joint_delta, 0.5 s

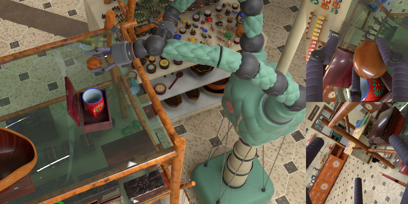R joints 41 1 18 112 76 77 56, 478 -280 1480, 62 78 -7, 72 -60 -33, 102. L joints -30 53 -9 48 144 -25 -12, 819 -133 1715, 89 -35 -28, -45 -75 -49, 67. Torso joints 535. Camera 977 838 2811, -22 -53 -82, -92 39 0

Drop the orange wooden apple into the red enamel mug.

R501500500500499501500501 L576478523522391572602488
